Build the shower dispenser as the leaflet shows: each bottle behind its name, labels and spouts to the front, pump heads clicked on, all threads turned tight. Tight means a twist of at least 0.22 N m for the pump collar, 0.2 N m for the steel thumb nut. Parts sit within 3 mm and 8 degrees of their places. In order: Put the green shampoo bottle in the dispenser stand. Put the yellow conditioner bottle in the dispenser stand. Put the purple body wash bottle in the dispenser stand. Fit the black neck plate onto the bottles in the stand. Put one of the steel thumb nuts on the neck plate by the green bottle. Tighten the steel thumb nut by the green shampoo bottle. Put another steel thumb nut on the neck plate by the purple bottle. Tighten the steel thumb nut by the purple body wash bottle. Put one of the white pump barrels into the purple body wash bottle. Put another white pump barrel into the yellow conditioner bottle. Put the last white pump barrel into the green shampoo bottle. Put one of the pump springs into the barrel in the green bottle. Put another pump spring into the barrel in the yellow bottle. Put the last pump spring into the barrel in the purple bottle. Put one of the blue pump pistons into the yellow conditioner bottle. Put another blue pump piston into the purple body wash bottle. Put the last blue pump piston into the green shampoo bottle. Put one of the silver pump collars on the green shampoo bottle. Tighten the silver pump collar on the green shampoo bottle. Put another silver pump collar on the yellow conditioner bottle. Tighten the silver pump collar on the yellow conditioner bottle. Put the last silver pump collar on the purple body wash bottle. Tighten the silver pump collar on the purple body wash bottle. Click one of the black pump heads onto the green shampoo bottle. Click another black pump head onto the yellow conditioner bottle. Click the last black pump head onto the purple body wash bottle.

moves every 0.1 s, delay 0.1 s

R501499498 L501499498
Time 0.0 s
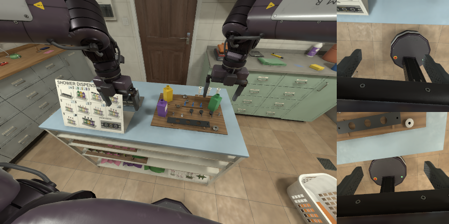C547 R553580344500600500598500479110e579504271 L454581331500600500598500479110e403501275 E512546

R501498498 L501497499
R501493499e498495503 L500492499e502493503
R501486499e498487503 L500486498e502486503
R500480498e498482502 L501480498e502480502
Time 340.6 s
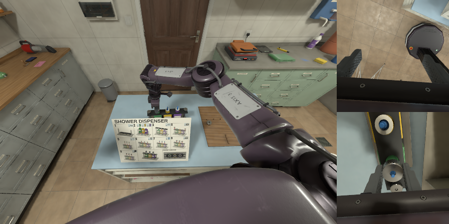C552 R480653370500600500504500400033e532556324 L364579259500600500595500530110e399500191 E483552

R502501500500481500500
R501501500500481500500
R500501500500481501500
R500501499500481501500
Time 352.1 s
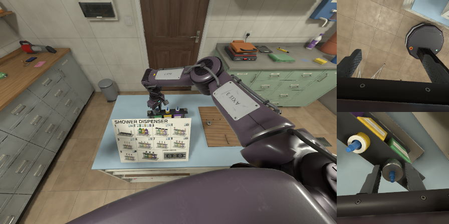C552 R481655370500600500446500416042e531553323 L364579259500600500595500530110e399500191 E483552

R502498499500446500500e496502499
R502500498500446500460e496501499
R501499498500445500460
R501499499500449500460
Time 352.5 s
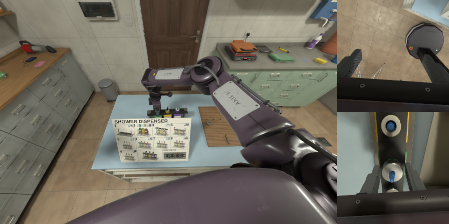C552 R481656370500600500527500404042e531553323 L364579259500600500595500530110e399500191 E483552

R501498499500469500500
R502499498500490500500
R503499499500499500465
hold
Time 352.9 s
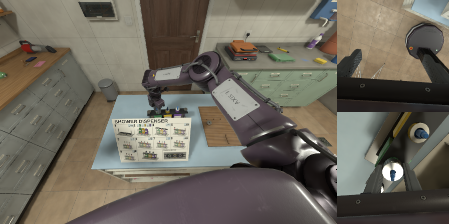C552 R480655370500600500570500428034e530550323 L364579259500600500595500530110e399500191 E483552

hold
R502499499
R502499499500500500500
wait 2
R502499499500523500500
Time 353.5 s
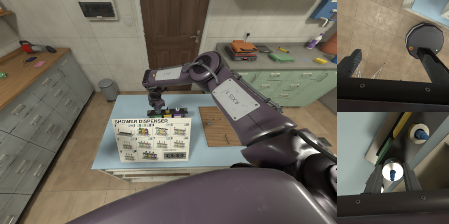C552 R481655370500600500569500428034e530550323 L364579259500600500595500530110e399500191 E483552

R502499499500546500500
R502500499500553500500
R502500498500553500500
R502499498500553500500
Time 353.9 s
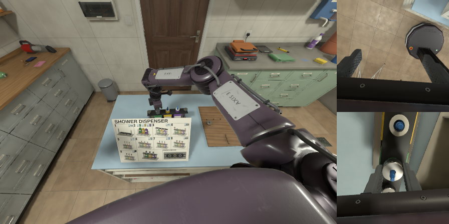C552 R481655370500600500521500402034e532554323 L364579259500600500595500530110e399500191 E483552

R502500498500554500500
R502500498500553500500
R502500498500553500500
R502500498500554500500
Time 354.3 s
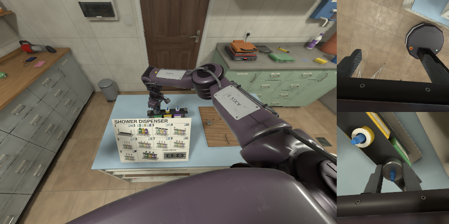C552 R480655370500600501435500424034e533560323 L364579259500600500595500530110e399500191 E483552

R502500498500554500500
R502500498499553500500e494505497
R502500498499553500500e494500498
R502500497500553500500e495500498 Le497499504
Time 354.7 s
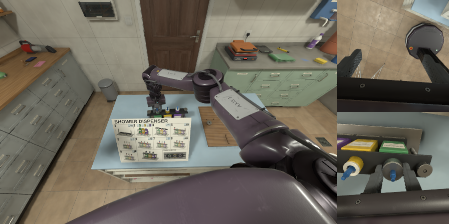C552 R480655371500600500400500496034e533561323 L364578259500600500595500530110e399500191 E483552

R502500497500553500500
R502500498500554500500e494503497
R501500498500554500500e493500498
R501500498500553500500
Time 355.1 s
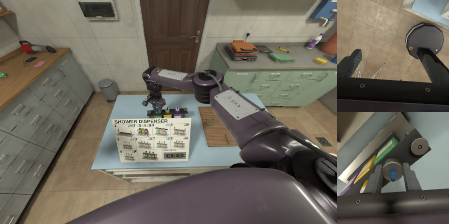C552 R481656370500600500429500571034e533563323 L364579259500600500595500530110e399500191 E483552

R501500498500553500500e495502497
R501500498500553501500e495499500
R501500498500554500500e494499498
R501500498500554500500
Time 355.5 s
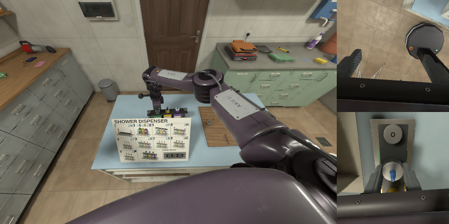C552 R481656370500600500503500600034e533563323 L364579259500600500595500530110e399500191 E483552

R501499498500553501500e496503499
R501499499500553501500e495499500
R501500499500554501500
R501499499500554500500e495503498
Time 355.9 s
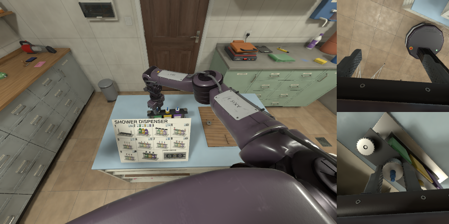C552 R481656370500600500568500573034e533563323 L364580259500600500595500530110e399501191 E483552

R501499499500554501510
R501499499500554501509
R502500499500550501500
R502499499500530500500e495502497
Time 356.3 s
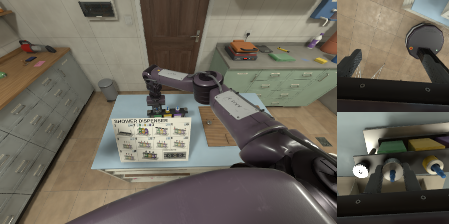C552 R480655370500600500600500499034e533565323 L364578259500600500595500530110e399500191 E483552

R502499499500510500500
hold
hold
hold
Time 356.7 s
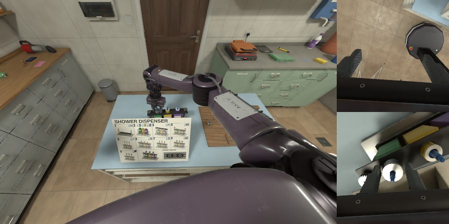C552 R481656370500600500596500472043e533566323 L364579259500600500595500530110e399500191 E483552

hold
R502499498500478500500
R502499498500457500500
R502499498501450500500
R502499499501449501500
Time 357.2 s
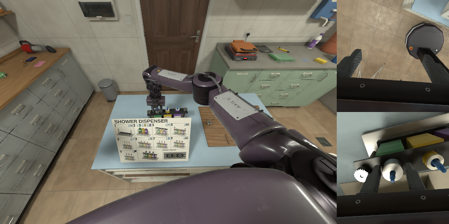C552 R480656370500600500600500505043e533565323 L364579259500600500595500530110e399500191 E483552

R502499499500449500500e494490499
R502499499500450500500
R501499499500449500500
R502499498500449500500
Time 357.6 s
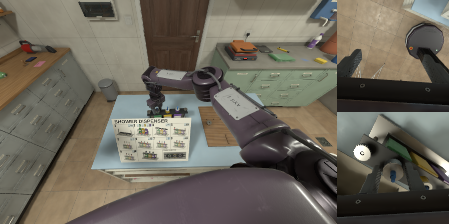C552 R480656370500600500568500574043e533560323 L364579259500600500595500530110e399500191 E483552

R502499498500449500500
R502499499500449500500e492489497
R501499498500450500500
R502499499501450500500
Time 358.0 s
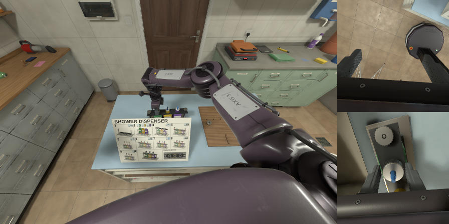C552 R481656370500600500495500600043e531556323 L364579259500600500595500530110e399500191 E483552

R502500498500449500500e496502498
R502499499500449500500
R502500499500449500500e496503498
R501498499500449500500e496504499
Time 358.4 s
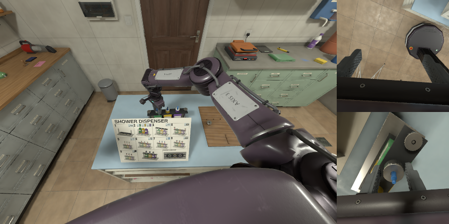C552 R481656370500600500420500560043e531553323 L364579259500600500595500530110e399500191 E483552

R502499498500450500500e497504499
R502499499500449501500e498503499
R502500499500449501500e497502499
R502500498501449500500e497503500
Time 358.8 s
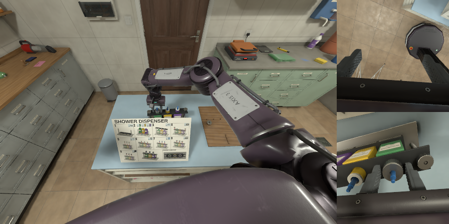C552 R480656370500600500400500496043e531554323 L364579259500600500595500530110e399500191 E483552

R501498499501449500500e497503499
R502499499500450500460
R502499499500449500460e496500498
R501499499500453500460e495505499
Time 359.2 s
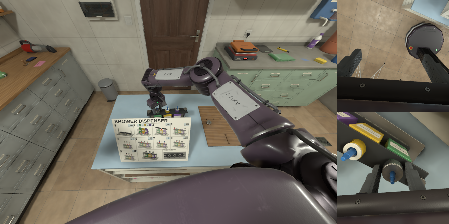C552 R481656370500600500432500427043e531553323 L364579259500600500595500530110e399500191 E483552

R502500498500471500500
R502499498500490500500
R502499499500499500490
R502499499500500500490
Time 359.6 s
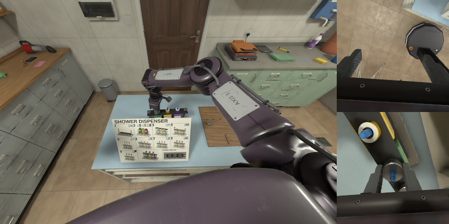C552 R481656370500600500471500404034e531554323 L364579259500600500595500530110e399500191 E483552

R502499499500500500490
hold
hold
R501499498500517500500
R501499498500535500500
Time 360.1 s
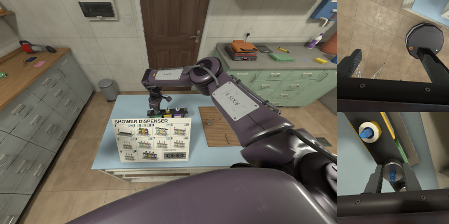C552 R481656370500600500471500404033e531554323 L364579259500600500595500530110e399500191 E483552

R502499499500540500500
R502499499500540501500
R502499498500541500500
R502499498500540500500
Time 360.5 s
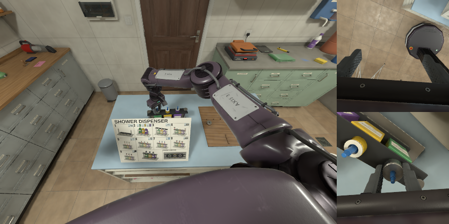C552 R480656370500600500424500435033e532558323 L364579259500600500595500530110e399500191 E483552

R502499498500538500500
R502499498500537500500
R502499498500536500500
R502499498500536500500
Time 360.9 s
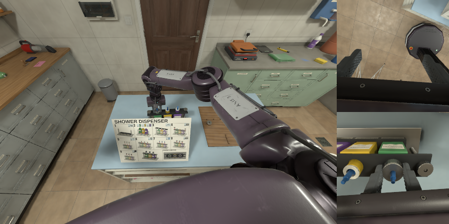C552 R480656370500600500401500489033e533561323 L364579259500600500595500530110e399500191 E483552

R502499498500536500500
R502499498500536500500e496502498
R502499498500536500500
R502498498500536500500e494500499
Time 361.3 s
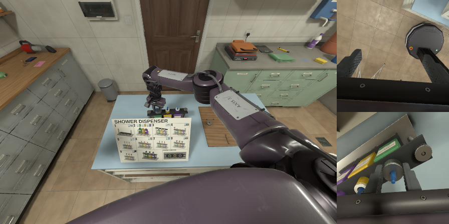C552 R480656370500600500410500544033e533563323 L364579259500600500595500530110e399500191 E483552

R502499498500537500500
R502499498500536500500e493499499
R502498498500536500500
R502499498500500500500
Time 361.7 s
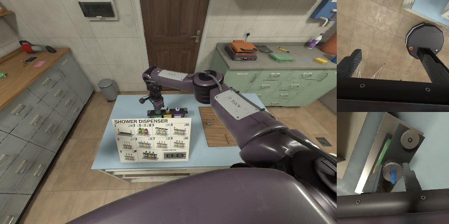C552 R480656370500600501451499587034e533563323 L364579259500600500595500530110e399500191 E483552

R502499499500485500490
R502499499500495500490
R502499499500500500490
hold
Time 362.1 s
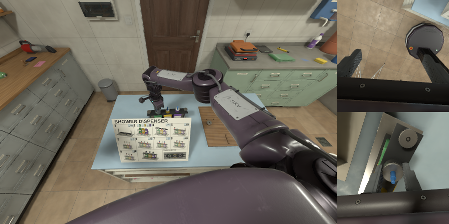C552 R480656370500600500446500584034e533563323 L364579259500600500595500530110e399500191 E483552

hold
R502499498501507500500
R502499498501517500500
R502499499500522501500
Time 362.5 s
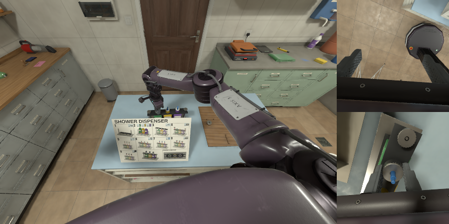C552 R480656370500600501455499589034e533563323 L364579259500600500595500530110e399500191 E483552

R502499499500525501500e496501499
R502499498500519500500
R501499498500509500500
hold
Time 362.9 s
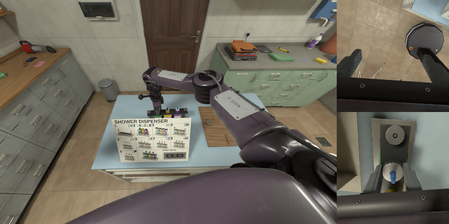C552 R480656370500600501478499598035e533563323 L364579259500600500595500530110e399500191 E483552

hold
R502499499500501500510
R502499499500502500500
hold
hold
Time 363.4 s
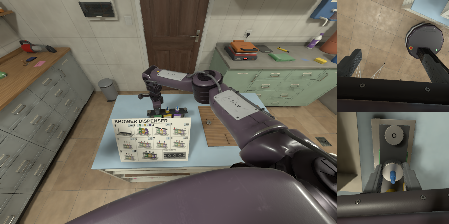C552 R480656370500600500479500598034e533564323 L364579259500600500595500530110e399500191 E483552

hold
hold
R502498498
R502496498500500501504
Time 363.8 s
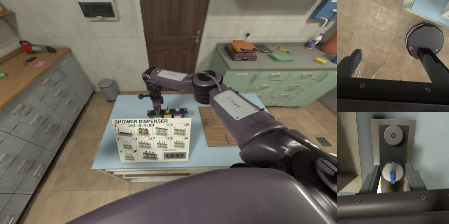C552 R480656371500600501480500598044e533564323 L364579259500600500595500530110e399500191 E483552

R505486498500498501500e506488503
R512475498500495500500e513476505
R530470498500488500500e530468507
R548472496500480500500e547468506
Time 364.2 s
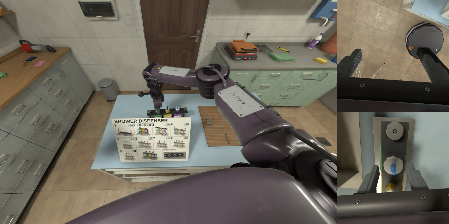C552 R484648370500600501474499597048e543553326 L364579259500600500595500530110e399500191 E483552

R559481496500476500500
R562491496500474500500
R562496496500473500500
R560500496499473499500
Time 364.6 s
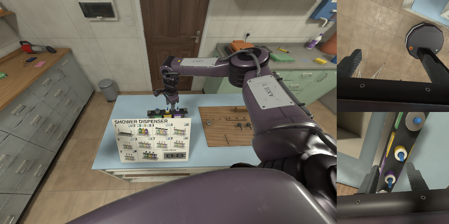C552 R509642369499600501441499581048e567546325 L364580259500600500595500530110e398501191 E483552

R560505496499473499500
R559510496500474500500
R556519497500475500500
R554527497500476500500
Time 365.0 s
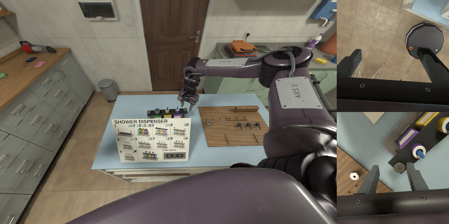C552 R532645368500600501416499555048e581545320 L364580259500600500595500530110e398501191 E483552

R551533497500478500500
R548537498501479500500e519521490
R545540498501480500500e515524492
R544540497500481499500e510525493
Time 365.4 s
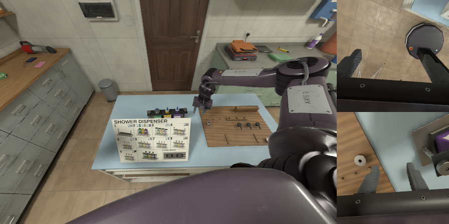C552 R554659367499600500403499523048e592551315 L364579259500600500595500530110e398501191 E483552

R541537497500482500500
R538534497501483500500
R528525498501487500500e501515498
R518516498500492500500e500514498
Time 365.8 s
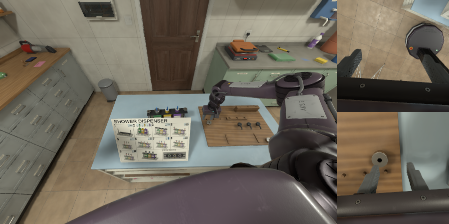C552 R572675367500600500400500495048e596559312 L364579259500600500595500530110e398500191 E483552

R509507499e499507499
R502501499501499500500e499502501
Re499501501
hold
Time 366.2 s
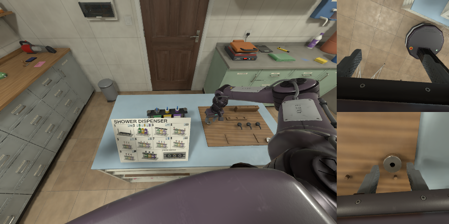C552 R577680366499600500401499487048e596562311 L364579259500600500595500530110e398500191 E483552

hold
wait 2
R499500499
R498500500
hold
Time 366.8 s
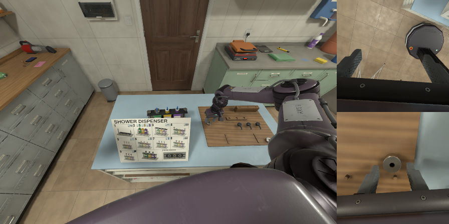C552 R577681366500600501401500487048e596563311 L364579259500600500595500530110e398500191 E483552

R500499499
hold
hold
R502507498
R502514498
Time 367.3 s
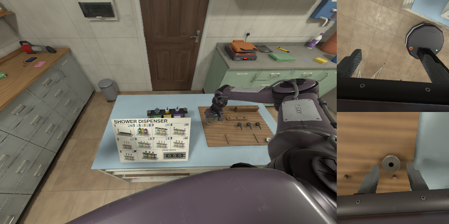C552 R577681367499600501401500487048e596564312 L364579259500600500595500530110e398500191 E483552

R502515498
R500513499500500500460
R501507499500501500460
R500502499500501500460
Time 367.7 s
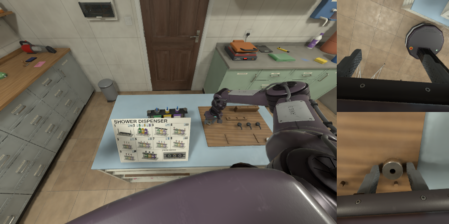C552 R577687366500600500401500487048e594567312 L364579259500600500595500530110e398500191 E483552

hold
R500499499500500500465
R500499499
hold
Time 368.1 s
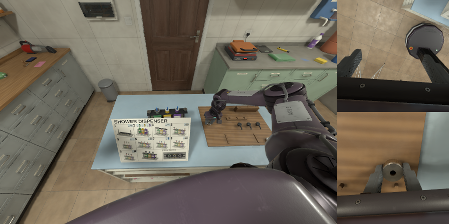C552 R577688366500600500401500488034e593567313 L364579259500600500595500530110e398500191 E483552

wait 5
R500497499
R500494499
R500491499
R500488499
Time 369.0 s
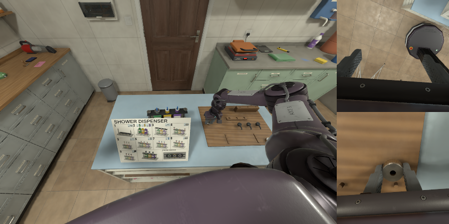C552 R577687366500600500401500488034e594566312 L364579259500600500595500530110e398500191 E483552

R496481499500497500500
R490475500500492500500
R476470501500481500500
R463466502500472500500e490481510
